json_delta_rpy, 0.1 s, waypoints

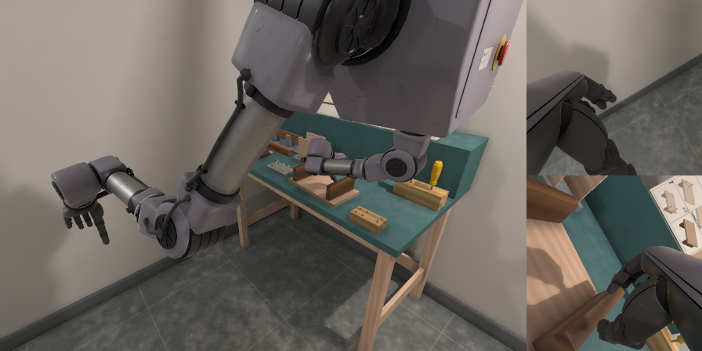R 363 -420 120, -23 -25 -94, 28 -94 18, 48, tips 16 24 123, 23 74 124, 5 98 125, -14 84 122, -36 84 110. L 592 425 210, 0 0 -100, -100 0 0, 96, tips 15 12 123, 26 -105 124, 5 -106 125, -16 -106 122, -40 -102 103. Base. Camera -154 489 669, 65 -60 -47, -70 -72 -4

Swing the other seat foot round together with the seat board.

{"right": {"position": {"x": -0.1, "y": 7.1, "z": -10.0}, "rotation": {"roll": -3.6, "pitch": 4.9, "yaw": 7.3}, "grip": 0.57, "thumb": {"thumb_x": -0.2, "thumb_y": -6.6, "thumb_z": 0.8}, "index": {"index_x": 0.3, "index_y": 2.8, "index_z": 0.7}, "middle": {"middle_x": 0.0, "middle_y": -2.9, "middle_z": 0.0}, "ring": {"ring_x": 0.3, "ring_y": -6.8, "ring_z": 0.0}, "little": {"little_x": 1.2, "little_y": -4.0, "little_z": 0.1}}, "left": {"position": {"x": 0.0, "y": -0.2, "z": 0.3}}, "base": {"forward": 0.0, "left": -0.4, "turn_left": 0.0}}
